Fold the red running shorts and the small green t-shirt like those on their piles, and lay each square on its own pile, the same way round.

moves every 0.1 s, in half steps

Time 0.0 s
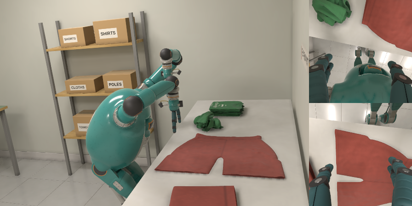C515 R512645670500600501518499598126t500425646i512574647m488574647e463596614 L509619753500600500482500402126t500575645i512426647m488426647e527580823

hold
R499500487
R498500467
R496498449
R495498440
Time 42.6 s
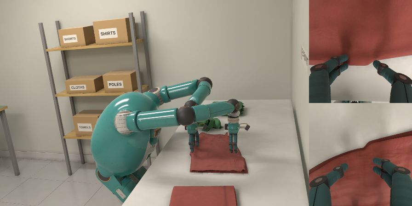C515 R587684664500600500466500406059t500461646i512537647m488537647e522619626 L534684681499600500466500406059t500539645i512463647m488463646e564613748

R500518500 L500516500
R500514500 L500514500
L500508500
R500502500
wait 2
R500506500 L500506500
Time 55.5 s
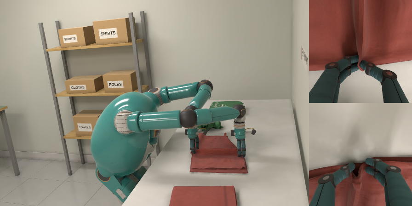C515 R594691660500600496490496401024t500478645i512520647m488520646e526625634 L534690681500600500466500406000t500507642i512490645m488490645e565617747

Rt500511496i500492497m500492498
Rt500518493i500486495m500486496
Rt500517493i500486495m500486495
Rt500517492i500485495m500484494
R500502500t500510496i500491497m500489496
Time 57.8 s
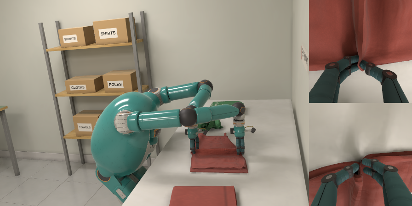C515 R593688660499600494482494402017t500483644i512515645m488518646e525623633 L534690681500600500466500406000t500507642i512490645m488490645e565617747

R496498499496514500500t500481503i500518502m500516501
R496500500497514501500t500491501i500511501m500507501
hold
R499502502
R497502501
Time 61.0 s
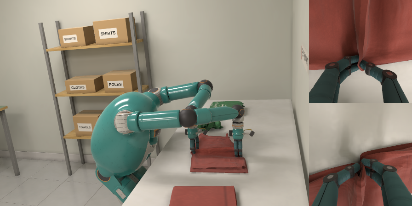C515 R591692657497599489473489404001t500491642i512510644m488509644e525624632 L534690680500600500466500406000t500507642i512490645m488490645e565617747

R499506491t500519490i500484493m500484493
R499506491
hold
Rm500484493
Ri500484493
hold
hold
Rt500520489
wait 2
R501498498500502500500 L500496500
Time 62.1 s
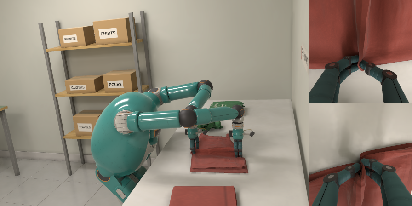C515 R590691656497599489473489404000t500491642i512509645m488509645e525624632 L534690681500600500466500406000t500507642i512490645m488490645e565617747

R501488498503502499500 L500488500
R501476498503502499500 L500478500
R502468501503502499500m500483492 L501470498
R501464503505504498500 L500466500
R499462502505504498500 L500464500
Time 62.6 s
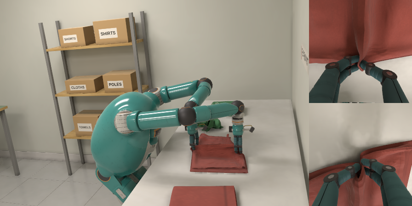C515 R591684656498600493470493405000t500492642i512509645m488509645e524621630 L534683681500600500466500406000t500507642i512491645m488490645e564614748

R499460502505502498500 L501462498
R501460503504502500500 L501460498
R501460503506504500500 L500460500
R500462504507504498500 L500462500e494474504
R501464503 L500466500
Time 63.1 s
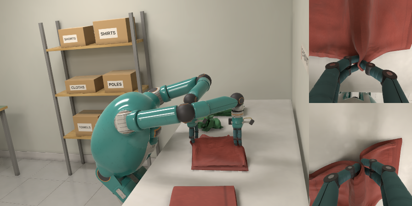C515 R591674657499600498468498405000t500492642i512508645m488509645e523616629 L534673680500600500466500406000t500507642i512491645m488490645e563608749

R501468503503502499500 L500470500
R501472503504502500500 L500474500
R499478502504502500500 L501480498
R500488500 L500488500
hold
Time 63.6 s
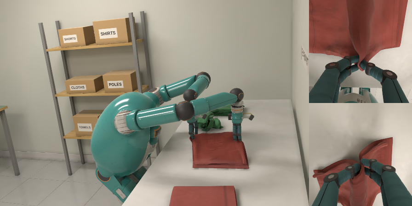C515 R591668658500600500466500406000t500492643i512508645m488509645e522613629 L534667680500600500466500406000t500507642i512491645m488490645e562605750

hold
hold
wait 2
R500488500 L498488499
R500476500 L498474499
R497466501 L498468499
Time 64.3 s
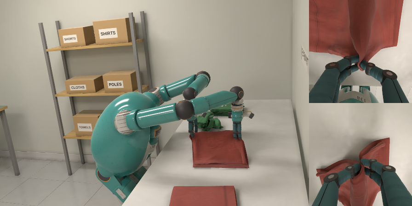C515 R591665658500600500466500406000t500492643i512508645m488509645e522612629 L534664680500600500466500406000t500507642i512491645m488490645e562604750

R497466503 L497468501
R497464501 L497464501
R496464500 L497462501
R495460502 L496460500
R495458502 L493458502
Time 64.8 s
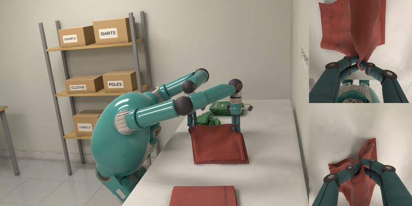C515 R590655658500600500466500406000t500492643i512508645m488509645e521608630 L533654681500600500466500406000t500507642i512491645m488490645e560599750

R493456502 L493456502
R493454502 L495456502
R490452503500502500500 L492454503e488470504
R490450503 L490452505
R486448503500502500500 L487446506
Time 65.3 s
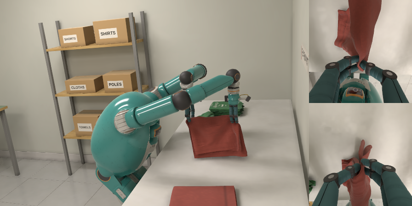C515 R588642659500600500465500406000t500492643i512508645m488509645e520601632 L531641682500600500465500406000t500507642i512491645m488490645e558592751

R483446504500502500500 L484444507500502500500
R481442504500504500500 L481442510500504500500
R481442504 L479444511500504500500
R479446505499504502500 L480446512500504500500
R477450504499504502500 L486452514500504500500
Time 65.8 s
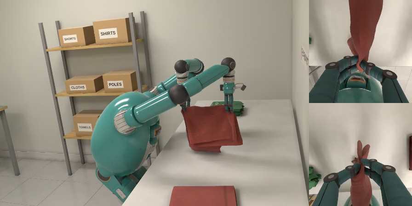C515 R582627660500600500462500407000t500492643i512508645m488509645e517594634 L526627684500600500462500407000t500507642i512491645m488490645e554585752

R480460503500508500500 L492458514500508500500
R483466500500514500500 L499464514500512500500
R482470495500518500500 L502468518500518500500
R480470490500518500500e484478492 L504472523502520501500
R481474488500520500500 L503474525502520501500e496492520
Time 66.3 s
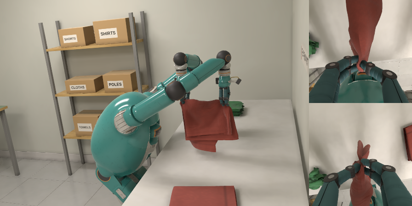C515 R577618659500600500450500413000t500492643i512508645m488509645e514588632 L526618690499600500450500414000t500507642i512491645m488490645e553583755

R482476486500520500500 L504478527500520500500e498492523
R481482484500520500500 L504482527501520498500e502498522
R481490484500520500500 L506490528500520500500
R480496486499524502500 L509496527500522500500
R481498488499526502500 L513498527500526500500e504502527
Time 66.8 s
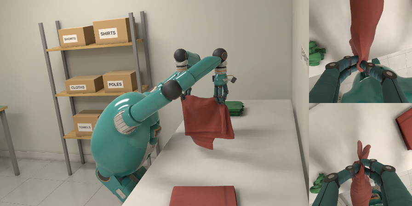C515 R572615655500600500433500426000t500492642i512508645m488509645e510586627 L528615697500600500433500425000t500507642i512491645m488490645e554583761

R481498488500526500500 L518498526500528500500e500496532
R482498486500526500500 L524498527500526500500e503502531
R482500486500526500500 L527500524500526500500e507512526
R481500488500526500500 L530500522500526500500e502506527
R480500490500526500500 L528500522503526499500e497498529
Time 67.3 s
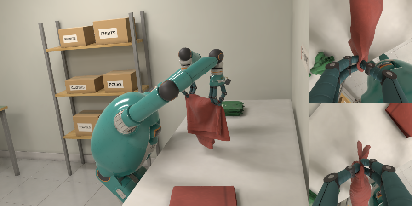C515 R567615652500600500417500444000t500492642i512508645m488509645e505585621 L535615704500600500417500444000t500507642i512491645m488490645e555584769

R478498491500526500500 L525498518501526498500e498498523
R476500491500526500500 L524498516500526500500e498500521
R478498491500526500500 L525500514500524500500e496498522
R478498491500524500500 L525500514500524500500e500502517
R477498493500522500500 L525498512500524500500e504508512
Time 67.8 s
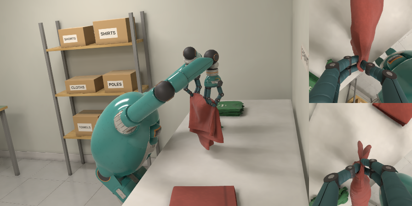C515 R561615650500600500406500465000t500492642i512508645m488509645e501583615 L542614708500600500406500465000t500507642i512491645m488490645e554584775

R476498495502522501500i500484493 L524498509500522500500e499502513
R478502496502522501500 L522500509500522500500e495496513
R479500498500522500500 L521498506500522500500e499500508
R480498501500522500500t500520489 L521500506500520500500e502504505
R480498501500520500500 L521500506500520500500e500502504
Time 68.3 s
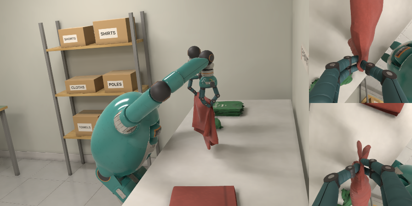C515 R555615649500600500401500485000t500492643i512508645m488508645e496582611 L548615709500600500401500484000t500507642i512491645m488490645e554585778

R480500501500518500500i500484492 L521500506501518498500e497498507
R482500502500518500500m500483492 L520500504501518498500m500517492e498498506
R482498502500516500500 L518498503500518500500e499498504
R485500501499516502500 L516498502500516500500e499500502
R485500501499516502500 L516500502500514500500
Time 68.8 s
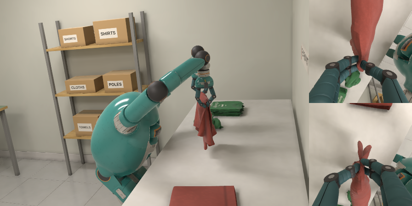C515 R550616650500600500400500501000t500492643i512508645m488508645e493581609 L553615710500600500400500501000t500507642i512491645m488490645e554585779

R487498501500514500500 L516500502500514500500
R486498503501512498500 L514498501500514500500
R486500503500512500500 L513498501500512500500
R489498502500512500500 L511500500500510500500e497496501
R494498500 L506500500500506500500e495492502
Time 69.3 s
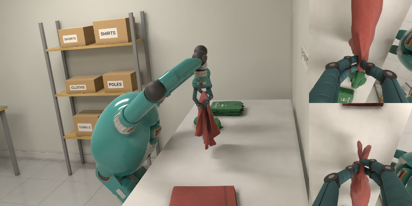C515 R547615650500600500401500512000t500492643i512508645m488508645e490580608 L557615710500600500401500512000t500507642i512491645m488490645e555586779

L502498501
hold
R500500500
hold
hold
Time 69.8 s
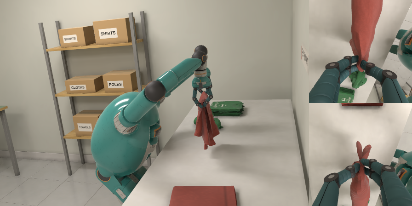C515 R547615650500600500401500512000t500492643i512508645m488508645e490580608 L557615710500600500401500512000t500507642i512491645m488490645e554585779

hold
hold
hold
hold
hold
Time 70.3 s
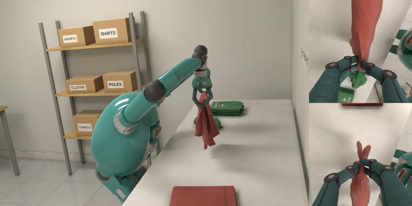C515 R547615650500600500401500512000t500492643i512508645m488508645e490580608 L557614710500600500401500512000t500507642i512491645m488490645e554585779

hold
hold
hold
hold
hold
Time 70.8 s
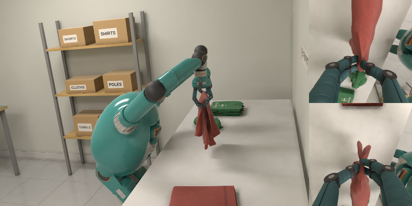C515 R547615650500600500401500512000t500492643i512508645m488508645e490580608 L557614710500600500401500512000t500507642i512491645m488490645e554585779

hold
hold
hold
hold
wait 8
B500498500
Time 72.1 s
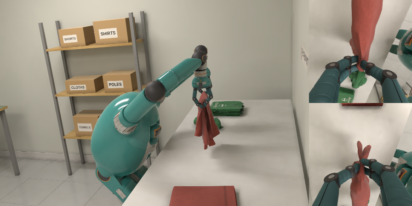C515 R547615650500600500401500512000t500492643i512508645m488508645e490580608 L557615710500600500401500512000t500507642i512491645m488490645e554585779

B500496500
B500493500
B499490500
B499488500
B499485500
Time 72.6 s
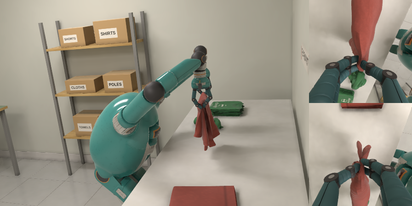C515 R545615646500600500401500512000t500492643i512508645m488508645e488580604 L555615707500600500401500512000t500507642i512491645m488490645e553585775

B500483500
B499481500
B499479500
B499476500
B499474500
